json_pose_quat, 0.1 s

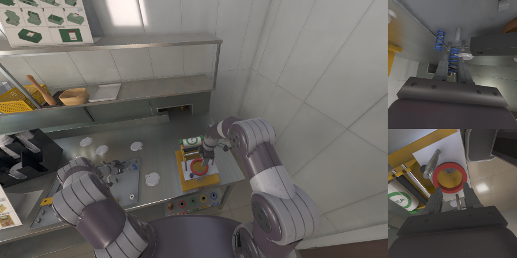R 437 -51 239, -3 17 -98, -100 -9 2, 50. L 499 475 89, 72 -20 -67, 28 96 1, 24. Base. Camera 25 3 882, 72 0 -69, 0 -100 0
{"right": {"position": [0.437, -0.051, 0.239], "rotation": [0.052, -0.733, 0.674, 0.071], "gripper": 0.050}, "left": {"position": [0.499, 0.475, 0.089], "rotation": [0.404, 0.130, 0.904, -0.054], "gripper": 0.024}, "base": [0.000, 0.000, 0.000]}

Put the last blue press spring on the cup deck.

{"right": {"position": [0.400, -0.068, 0.243], "rotation": [0.111, -0.653, 0.739, 0.125]}, "left": {"position": [0.508, 0.444, 0.129], "rotation": [0.386, 0.141, 0.907, -0.093], "gripper": 0.000}}
